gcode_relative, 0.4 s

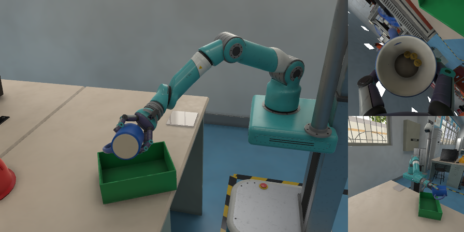R 490 540 945, 21 97 -13, -68 4 -74, 69, tips 0 -42 122, 10 41 123, -10 42 123. Camera 169 1207 1429, 24 -84 -49, -97 -26 -3

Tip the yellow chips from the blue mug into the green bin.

G91 G1 X2.1 Y-6.7 Z-0.6 A9.7 B11.1 C0.3 S54.3
